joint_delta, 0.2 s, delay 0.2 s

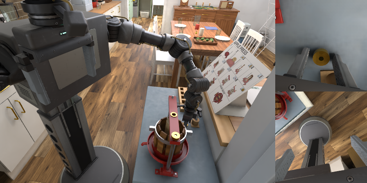R joints 143 31 -89 125 -84 53 -172, 341 -183 1316, 0 0 -100, 0 -100 0, 110. L joints 73 41 -109 80 -58 -8 137, 514 365 776, 0 0 -100, -14 99 0, 46. Torso joints 801. Base. Camera 607 -345 1502, -42 68 -60, 85 53 1

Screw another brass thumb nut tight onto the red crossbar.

L500500500500499500500454 B500500500
